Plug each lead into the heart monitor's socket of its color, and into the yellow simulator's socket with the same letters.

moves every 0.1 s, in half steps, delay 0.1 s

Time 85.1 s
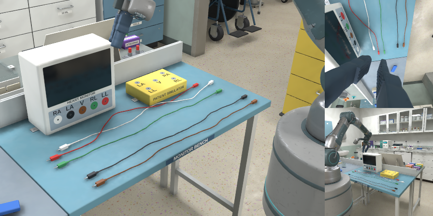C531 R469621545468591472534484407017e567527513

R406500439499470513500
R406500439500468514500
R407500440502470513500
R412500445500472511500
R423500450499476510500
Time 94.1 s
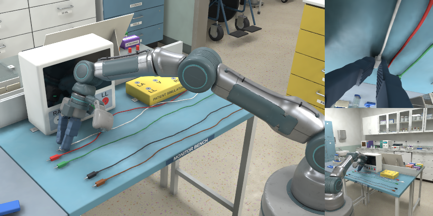C531 R430700522469586459572493431010e535621513

R501464501500514500500
R501456501501526501500
R503464500503534500500
R501470501503538500500
R500470503503538500500
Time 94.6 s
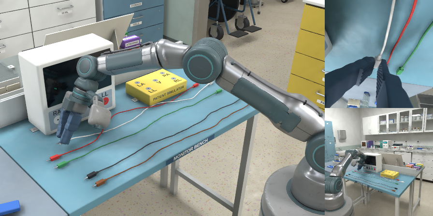C531 R430694523462586465559493420010e539612510

R501472504501538501500
R503470506501538501500
R504470507503540500500
R506470508503540500500
R507472510503540500500
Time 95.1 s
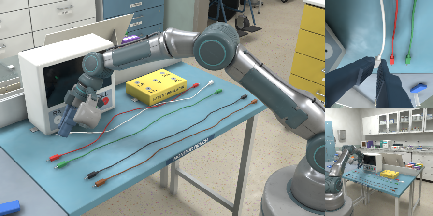C531 R430687524453586482528495404010e545599505

R510474513503538500500
R513478515503538500500
R514484520503540500500
R510494524503540500500
R506500525503540500500
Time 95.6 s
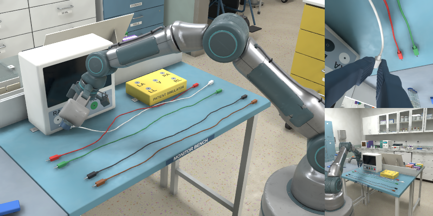C531 R432682528450587501493497400010e549592500

R500508525503540500500
R497510525503540503500
R495512523503540503500
R493510521503540500500
R493510518503540500500
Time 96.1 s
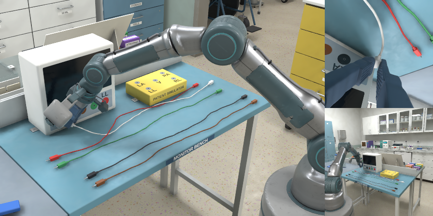C531 R431685535453586520458499409010e547593497

R492514517503538500500
R492514517503530503500
R490514516501520501500
R493506510501510501500
hold
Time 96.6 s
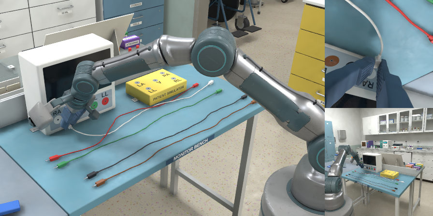C531 R429689540461586534434500425010e541601496

R504496499
hold
hold
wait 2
R501496499
R500496500
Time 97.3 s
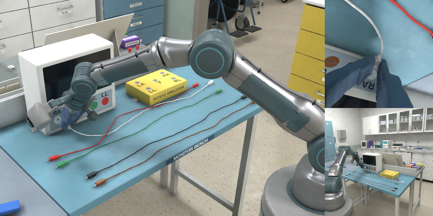C531 R428689540462585535433501426010e540602496

hold
hold
hold
R497496503
R490498510497502500500
R487500513
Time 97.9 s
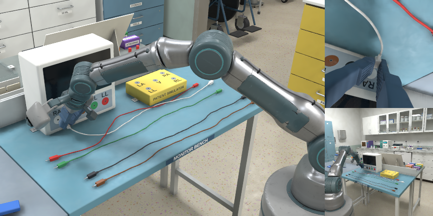C531 R427689541462586535433501426010e540602496

R487498513499502501500
R496496507
R500494503
hold
hold
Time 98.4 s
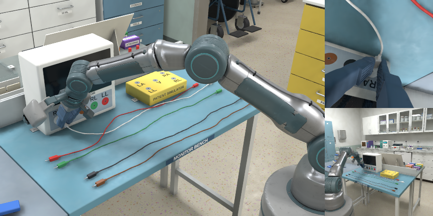C531 R425690543462586534432499427010e538606498

hold
R500496503
R497496506501502499500
R496496507
R494496506
R496496507
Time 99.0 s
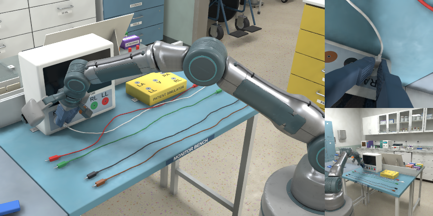C531 R424690544463586535432500427010e537608498

R494496509
R496496507
R496496507
R497496506
hold
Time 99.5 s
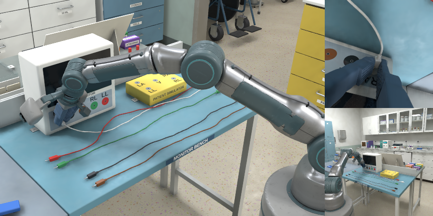C531 R422690546463586535431500427010e536611499

hold
hold
R503496500500500500500
hold
hold
hold
R503496500
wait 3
R503496500500500500510
R503496500500500500506
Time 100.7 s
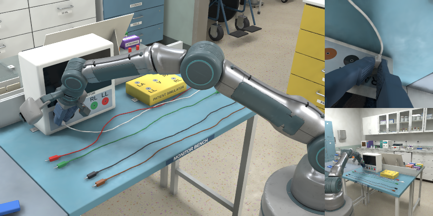C531 R422690546463586535431500427010e535611499

hold
hold
hold
R506500494
R508506491
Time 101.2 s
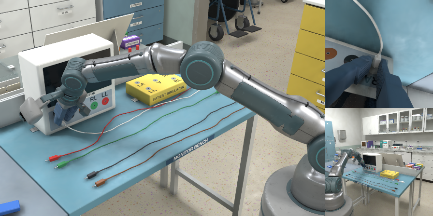C531 R422690546464586535431500427016e535612499

R511510491
R513510493
R511508494
hold
hold
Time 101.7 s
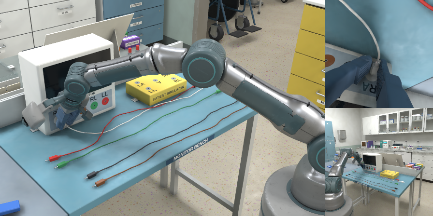C531 R424693544464586535431500427016e536610498

R503496500500500500484
hold
hold
hold
hold
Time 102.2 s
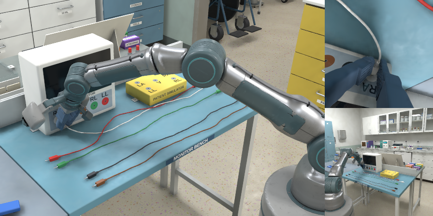C531 R424693544464586535431500427011e536610498

R500494503
R496494507
R490494513501500501500
R487494516
R487494516
hold
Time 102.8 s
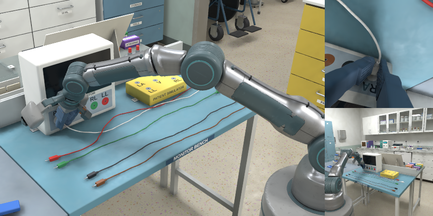C531 R423692545465587535431501428011e535612499

hold
hold
hold
R500496503501500501500
R504496499500500500500
hold
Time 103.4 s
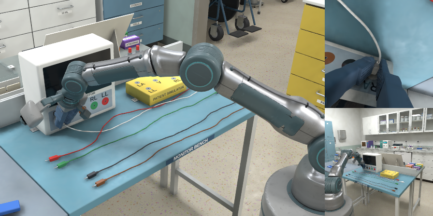C531 R422692546464587535431501428011e535613499

hold
hold
R504496499500500500510
R504496499500500500506
hold
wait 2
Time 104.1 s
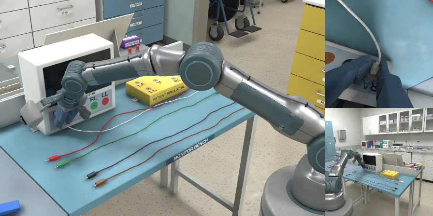C531 R422692546465587535431501428017e535612499

hold
R511476491
R518456481500498500500
R521444473501484501500
R517456471499470501500
R514468472497462500500
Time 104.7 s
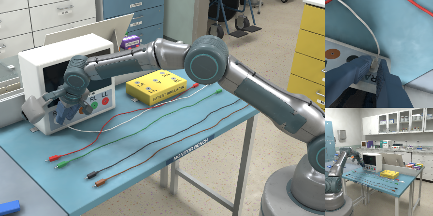C531 R425686543463587534434501425017e539605497

R509474467497462500500
R505482460497460500500
R502488458496460501500
R499496458494460500500
R499498458497462500500
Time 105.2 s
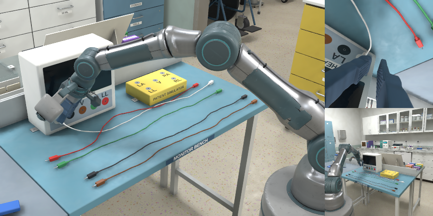C531 R426680534453587517464499407017e545597498

R498502456497460500500
R499500455496460501500
R499502458496460501500
R499502458497460500500
R499504458497460500500
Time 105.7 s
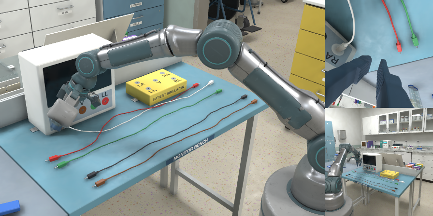C531 R425681523450587497498496400017e545596499

R499506458497460500500
R501508459496462501500
R501512459496462501500
R502518463496460501500
R502522469499462501500
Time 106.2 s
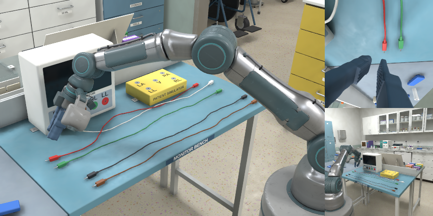C531 R425684512454586478533493406017e542601500

R503526480499472501500
R503524489497482500500
R504516496
R504504499500496500500
hold
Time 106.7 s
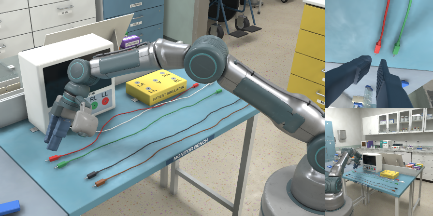C531 R424690508460586467553492416017e538608502

R501496499
hold
R503500500
R504512499
R504528499
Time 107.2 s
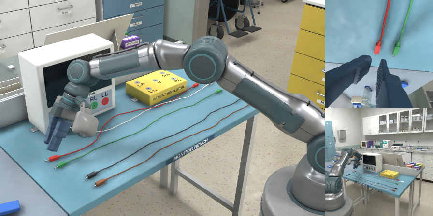C531 R424691508461586467554492416017e538609502

R504536499499500501500
R503532500
R503522500
R503516500
R504510499
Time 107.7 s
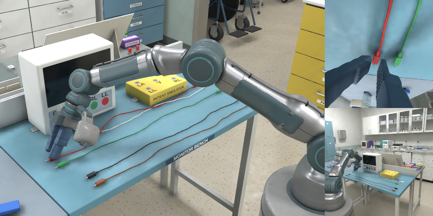C531 R425699508460585466554492416017e536611503

R503508500
hold
hold
hold
R501502499500500500483
hold
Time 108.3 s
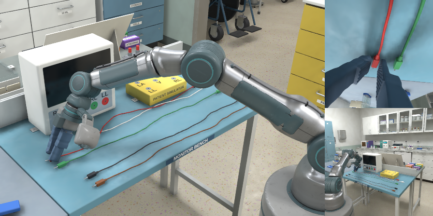C531 R425700508460585466554492416017e536612503

hold
hold
hold
hold
R503478500501504501500
R504452501501510501500
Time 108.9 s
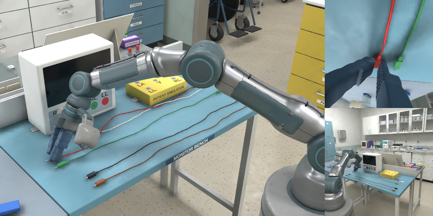C531 R425700508460585466554492416010e536612503

R511424514503522500500
R523420528501534499500
R535434548503540500500
R547454563503540500500
R555476573503538500500
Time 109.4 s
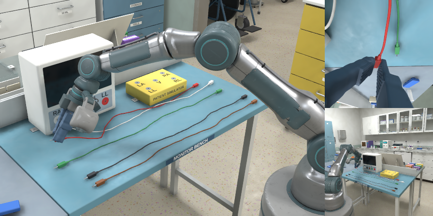C531 R429685515453586479530494405010e544598501

R558488578503538500500
R556494577503540497500
R558494578503540497500
R559494577504540499500
R559494577504540499500
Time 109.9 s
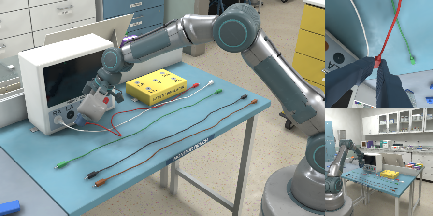C531 R444682535450586498496495400010e556586503

R558492576503540500500
R559494577503540500500
R560494578504540499500
R558494578504540499500
R551502580504540499500
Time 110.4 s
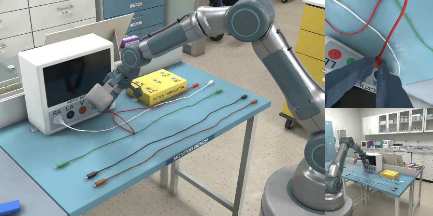C531 R459681555453586518461498408010e564580505

R541512582503540500500
R519524575503536500500
R499532564503532500500
R486530543503522500500
R488522524503512500500
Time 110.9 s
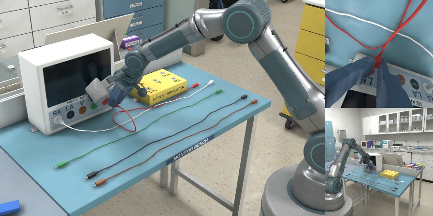C531 R464687574461586533434499425010e562583510

R493510510
hold
hold
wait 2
R500496500
R497496503
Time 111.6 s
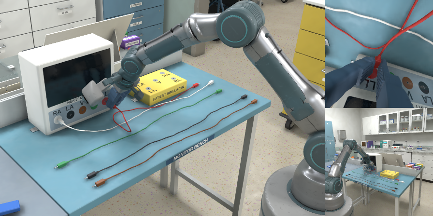C531 R463690576462586535432500427010e559587512

R494496506
R494496509
R494496509
R494496509
R493496507
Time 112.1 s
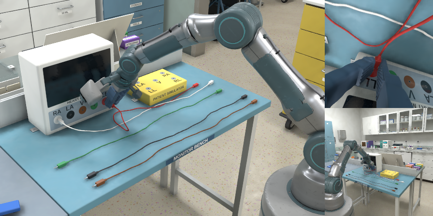C531 R461690578462586535432500427010e558589513

R494496506
R496498507
R494496509
R493496507
R496496504
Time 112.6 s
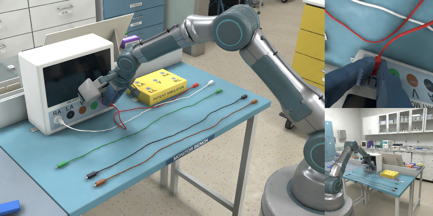C531 R459690580463586535432500427010e557591514

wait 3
R503496500
hold
R501496499500500500500
hold
R501496499500500500510
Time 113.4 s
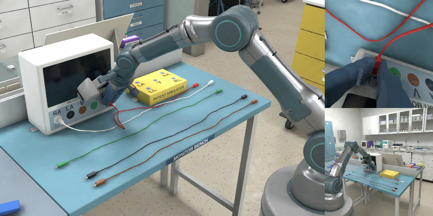C531 R458690580463586535432500427010e556591515

R501496499500500500506
hold
hold
R504498499
R507502496
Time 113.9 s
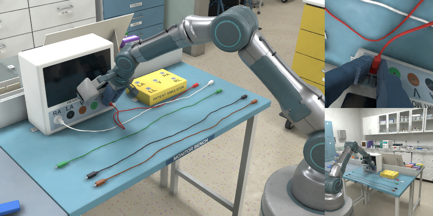C531 R458690580463586535432500427016e556591514

R508508491
R511510491
R513510493
R511506494
hold
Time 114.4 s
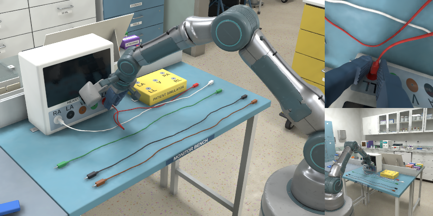C531 R460692579463586535432500427016e557591514

hold
R501496499500500500484
hold
hold
hold
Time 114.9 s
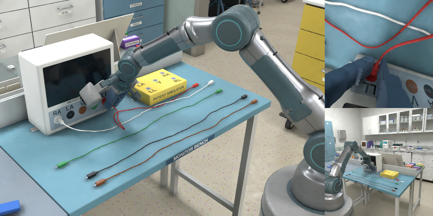C531 R460693578463586535432500427011e557590514

R503496500
R499496504
R494494509
R489494514
R486494517
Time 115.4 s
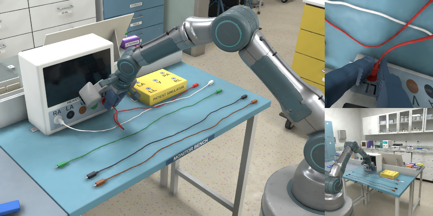C531 R460693579464586535431500427011e556591514

R486496514501500504500
R490496510
hold
hold
R499498504501500501500
R503498497500500500500
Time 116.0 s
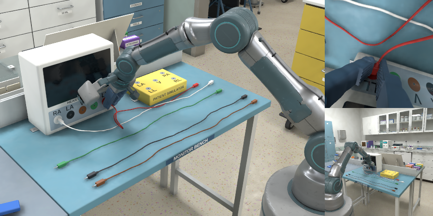C531 R459692580464586535431500428011e555592515

R504498496
hold
hold
R504496499500500500510
R504496499500500500506
hold
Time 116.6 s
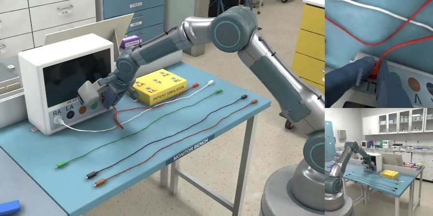C531 R459692580464586535431500428011e556592515

hold
hold
hold
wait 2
R510478490
R517458480500498500500
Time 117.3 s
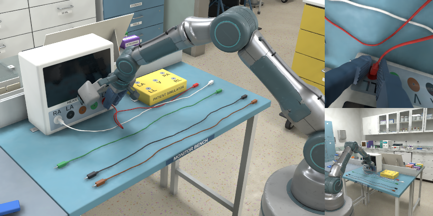C531 R459692579464586535431500428017e556591514

R521438464499486501500
R515440453499472501500
R501456442497464500500
R485478432497462500500
R476494427497462500500
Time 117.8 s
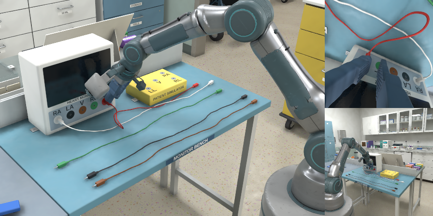C531 R461680568457586526446499416017e564582510

R472498425497464500500
R471498427497464500500
R471500427497462500500
R472500428496462501500
R472500428496462501500
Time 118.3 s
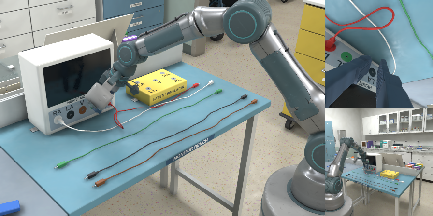C531 R454680550451587509477497403017e562582506

R472500425499462501500
R474500427499462501500
R474500427497462500500
R472500428496462501500
R472500428496462501500
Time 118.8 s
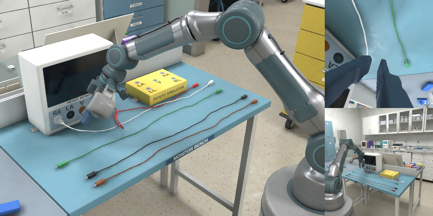C531 R446681531451587491511495401017e558585504

R475500428497462500500
R475498428497462500500
R475500428499462501500
R475502428497462503500
R476508430496464501500
